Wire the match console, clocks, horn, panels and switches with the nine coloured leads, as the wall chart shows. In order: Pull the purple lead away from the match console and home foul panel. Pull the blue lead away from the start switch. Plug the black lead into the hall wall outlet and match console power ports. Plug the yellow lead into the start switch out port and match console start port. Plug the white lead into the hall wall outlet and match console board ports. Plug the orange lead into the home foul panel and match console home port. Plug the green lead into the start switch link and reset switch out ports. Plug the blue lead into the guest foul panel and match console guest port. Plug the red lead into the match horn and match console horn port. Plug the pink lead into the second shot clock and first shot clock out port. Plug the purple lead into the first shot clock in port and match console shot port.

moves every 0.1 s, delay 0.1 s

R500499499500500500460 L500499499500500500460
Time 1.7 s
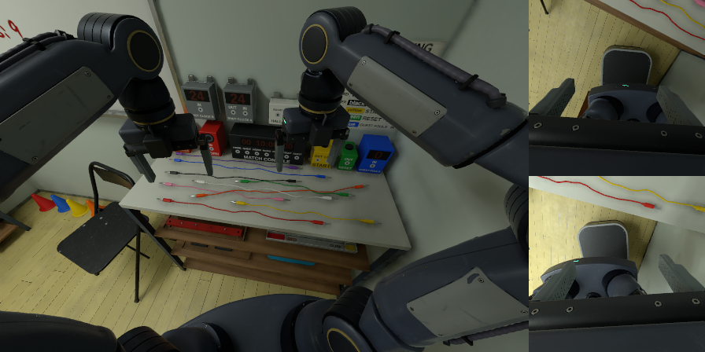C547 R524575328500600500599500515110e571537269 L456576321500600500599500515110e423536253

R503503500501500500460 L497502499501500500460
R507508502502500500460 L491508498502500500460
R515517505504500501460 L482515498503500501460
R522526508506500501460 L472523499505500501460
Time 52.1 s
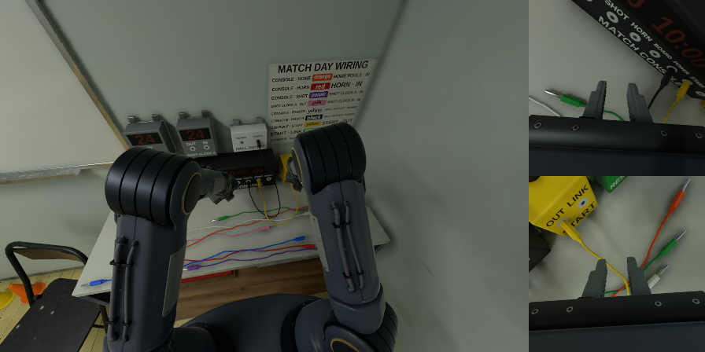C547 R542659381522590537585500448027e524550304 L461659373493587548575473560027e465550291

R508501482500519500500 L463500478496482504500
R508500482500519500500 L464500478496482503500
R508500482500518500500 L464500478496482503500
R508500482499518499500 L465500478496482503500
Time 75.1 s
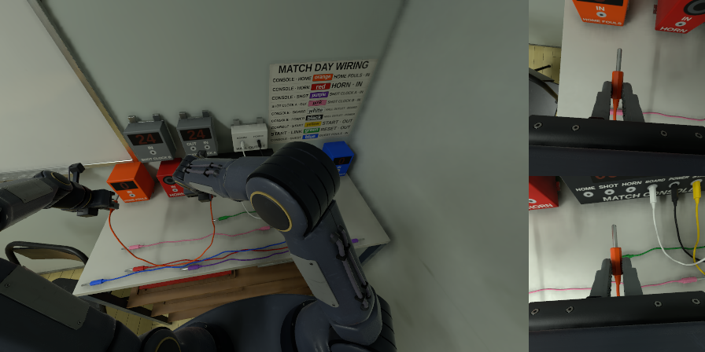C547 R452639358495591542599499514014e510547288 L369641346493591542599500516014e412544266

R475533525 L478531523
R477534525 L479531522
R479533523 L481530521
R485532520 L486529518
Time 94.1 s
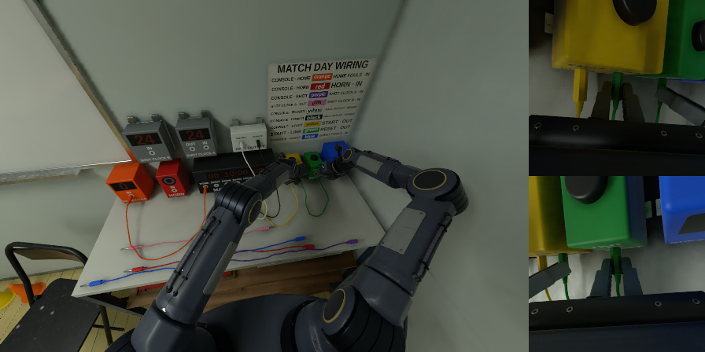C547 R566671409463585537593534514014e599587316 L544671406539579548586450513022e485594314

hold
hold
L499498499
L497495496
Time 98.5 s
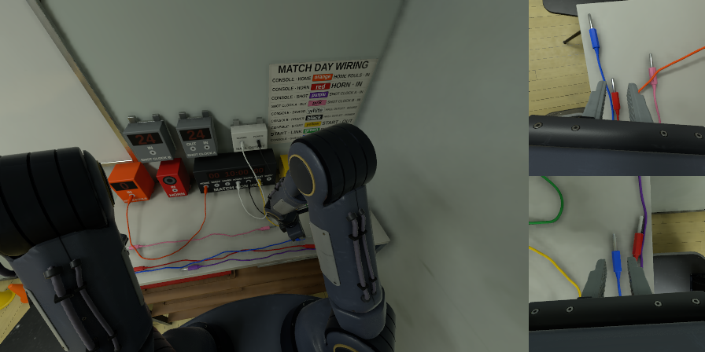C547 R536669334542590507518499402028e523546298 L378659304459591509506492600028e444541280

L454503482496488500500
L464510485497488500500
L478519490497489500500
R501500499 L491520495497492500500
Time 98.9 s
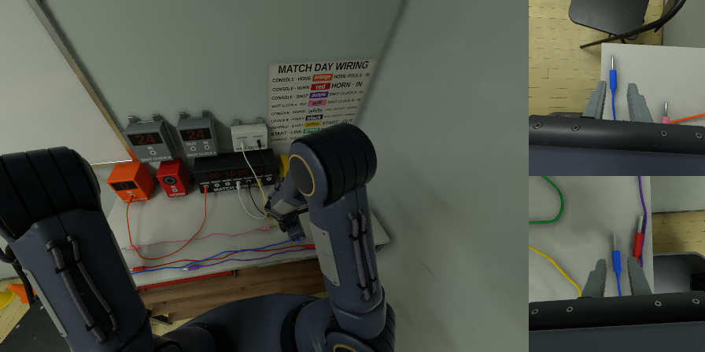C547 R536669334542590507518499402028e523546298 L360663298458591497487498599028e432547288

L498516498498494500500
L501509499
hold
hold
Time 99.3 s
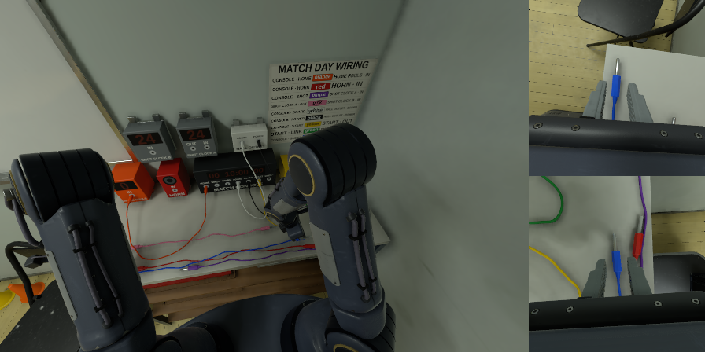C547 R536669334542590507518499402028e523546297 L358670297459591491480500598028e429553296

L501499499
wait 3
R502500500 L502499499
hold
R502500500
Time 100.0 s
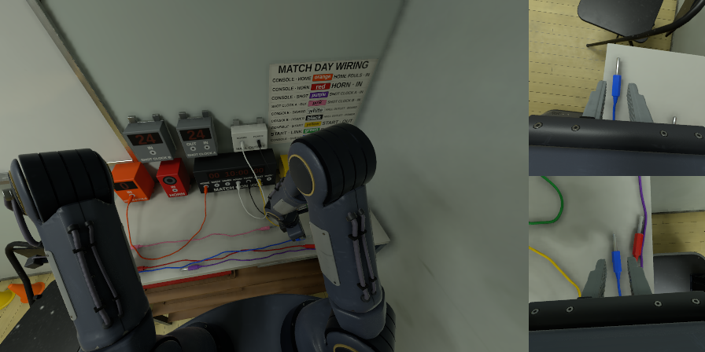C547 R537669334542590507518499402028e523546298 L359670297459591491480500598028e429553296

hold
hold
R500505499500500501494 L501504500500499500494
R500511499 L502510500
R500516499 L501516500
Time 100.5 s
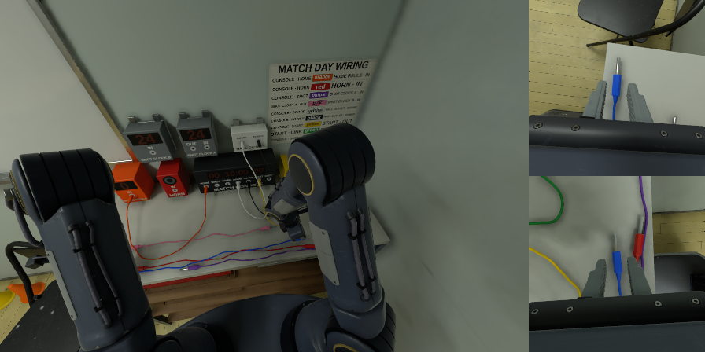C547 R537670335542591507518499402028e523546298 L359670297459591491480500598028e429554297

R499520499501500501500 L501520500
R499519499 L501519500
R500515499 L501515499
R501511499 L501510499
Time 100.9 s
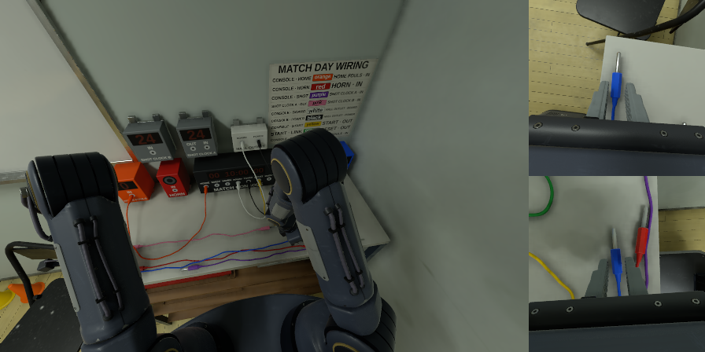C547 R536678334541591508518500402022e517552303 L359678297459591491479501598022e425559301

R501507499 L501507499
hold
hold
R501500499
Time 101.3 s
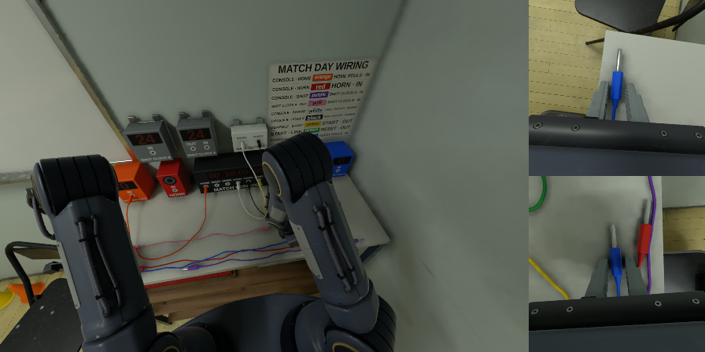C547 R536682334541591508518500402022e514554305 L359682297459591491479500598022e423561302

hold
R501500499500499500479 L501500499500500501479
hold
R501500499500500500500 L501500499500500500500
hold
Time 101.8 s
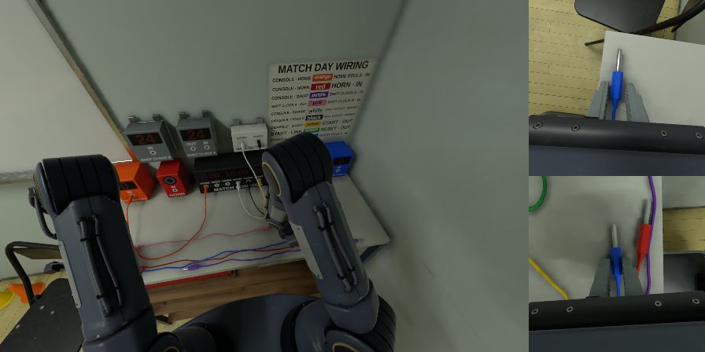C547 R536682334541591508519500402014e514554305 L359682297458590491479500598021e424561303

hold
hold
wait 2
R499495501500498500500 L501493503500502500500
R497489503500496500500 L502484508500504500500
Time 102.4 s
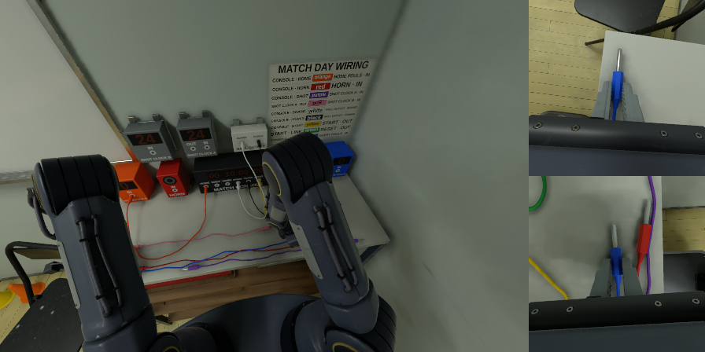C547 R536682334541591508519500402014e514554305 L359682297458590491479500598013e423561302

R497483505500494500500 L502472513500507500500
R496478507500492500500 L501462518500510500500
R496473509501490500500 L501456521500512500500
R496470511501488500500 L501454522500513500500
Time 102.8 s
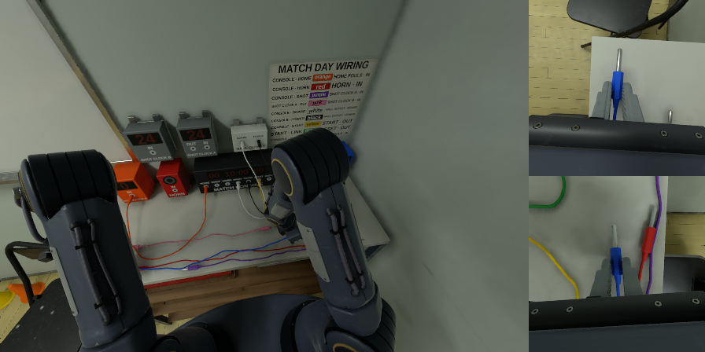C547 R534675337540591511528500404014e518549300 L359671303458591496490500599013e429554296

R496467512500487500500e529483485 L500453523500513500500
R496466512500487500500e531485486 L499454523500513501500e507481470
R500466513500487500500 L501458521500513501500e504484471
R502468512500487500500 L506465518500513500500e505487475
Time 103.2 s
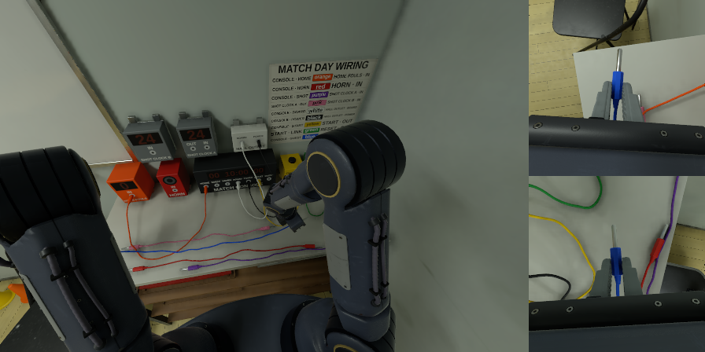C547 R532661342537591519545500411014e530542293 L359651313458591504510500600013e434544284

R505469513500488500500 L520476516500513500500e510489479
R506471513500488500500 L534485514500512500500
R507473512500487500500 L546492513500512500500
R509476511500487500500 L550496512500513500500
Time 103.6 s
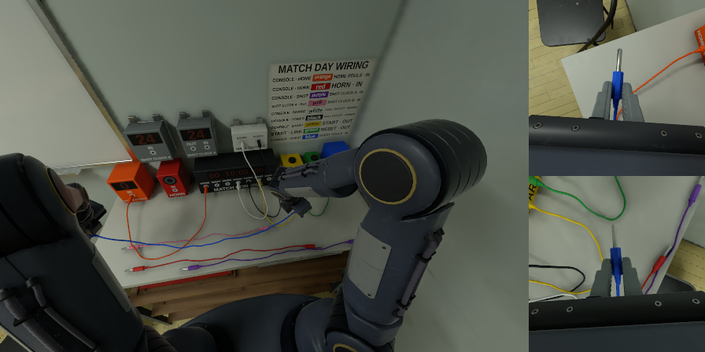C547 R534647348533591526562500421014e543537286 L368639321459591512529500596013e439539273

R514482512501487500500 L553497512500513500500
R519489511501487500500 L553497512500512500500
R522494510500488500500 L553497512500513500500
R524495510500488499500 L553498512500513499500
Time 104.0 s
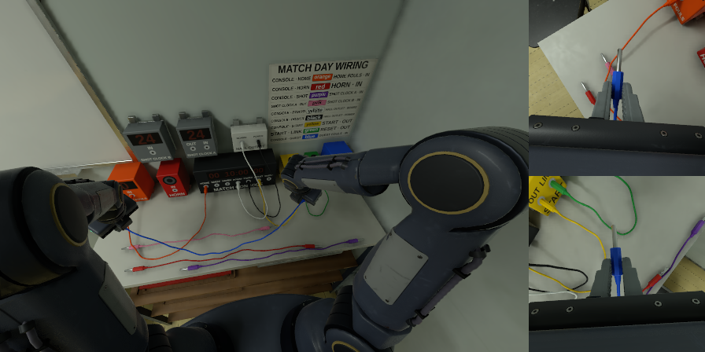C547 R539639354527591532576501435014e553536282 L390638326462590520547501588013e449536266

R525496510500487500500 L553498512500513499500
R525496510500487500500 L553497512500513500500
R525496511501487500500 L554497512501513500500
R524496510501487500500 L554497512500513499500
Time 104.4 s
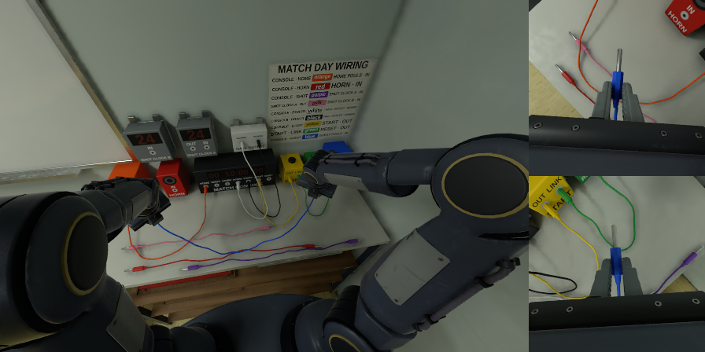C547 R550638358520591536587500451014e561537279 L413637332467590527564501577013e458535260

R524496510500487500500 L553497512500513499500
R524496510500487500500 L552497512500513499500
R525497510500487499500 L553498512500513500500
R525496510500487499500 L554498512500513500500
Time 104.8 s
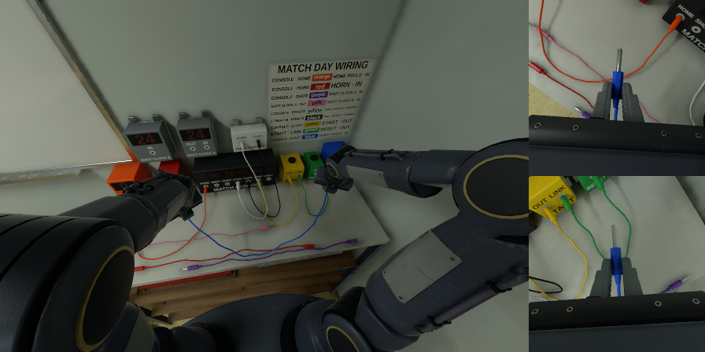C547 R561637363512591540595501470014e567537277 L437636338473591533578500563013e464536257

R525496510500487500500 L553497512500513499500
R524496509501487500500 L552497511500512499500
R524496509501487500500 L553497511500513499500
R524496510500486500500 L554497511501513500500
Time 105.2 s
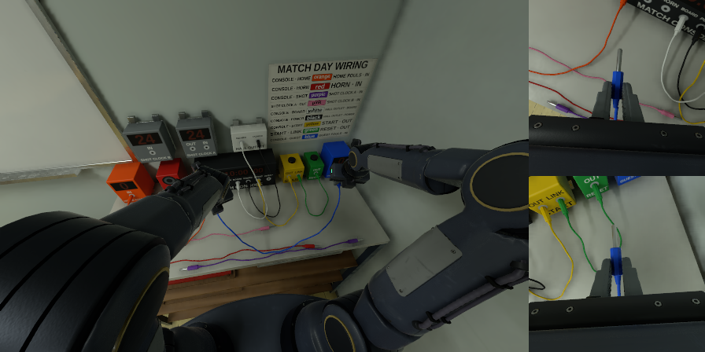C547 R572635368504591542599500488014e570539278 L461635343480591537588501547013e470537257

R522499510500487499500 L552497511501513500500
R522501511500489499500 L553497512500513499500
R520505513500491500500 L551499512500512499500
R518509516500493500500 L548504512500511499500
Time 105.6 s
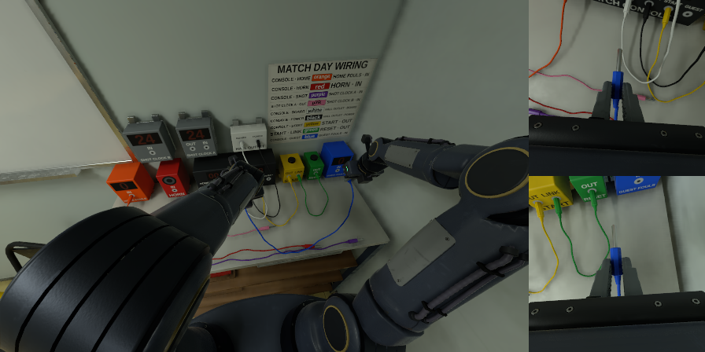C547 R582635373497591542600500507014e573541282 L485634348487590541596500529013e477540259

R515514518500495499500 L542514514500509500500
R513518519501497499500 L533525516500505500500
R511521521 L526534517
R511523522 L522538518
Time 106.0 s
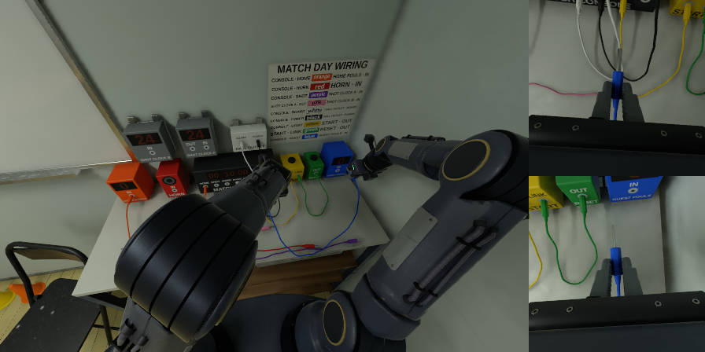C547 R590641381494591541599500515014e576546292 L504640354492591541599501516013e486546267

R510523521500500500500 L517535520
R509523521 L513529523
R508522520 L505517529
R507523519 L499509534
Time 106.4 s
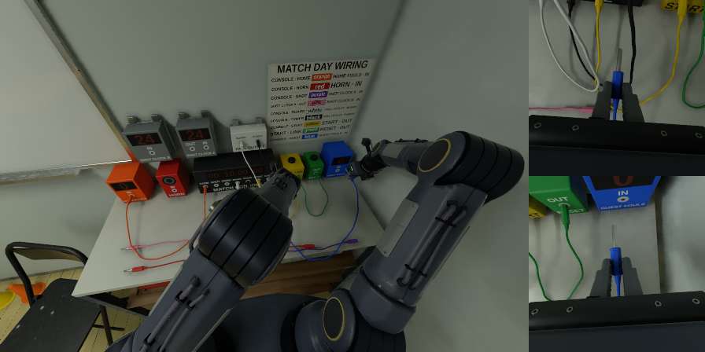C547 R595652391493591541599500515014e579554304 L512656364493591541599501516013e495558278

R505521516 L495503535
R502520513 L493503534
R501518510 L494508528
R499516508 L495515522
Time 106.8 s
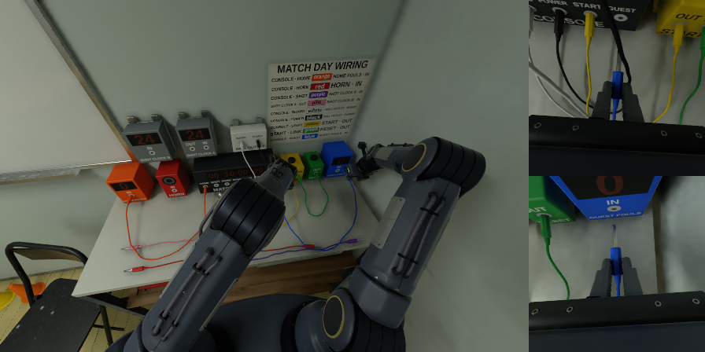C547 R597662398493591541599500515014e581563313 L511659379493591541599500516013e494566290

R498514506 L496520516
R498511505 L497521511
R499506502 L498513505
L499504501
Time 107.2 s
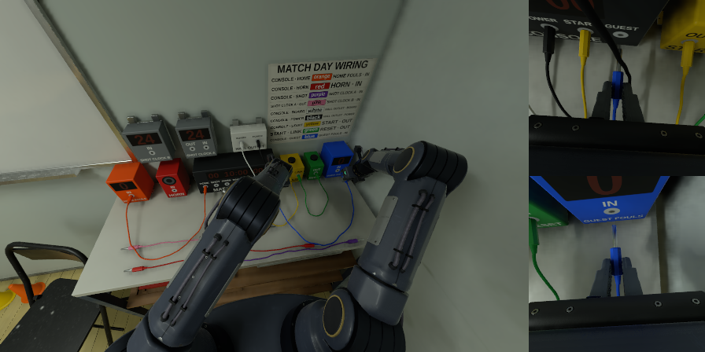C547 R597669402493591541599500515014e582569317 L510668387493591541599500516013e493574298

hold
R499499499
hold
R499499499
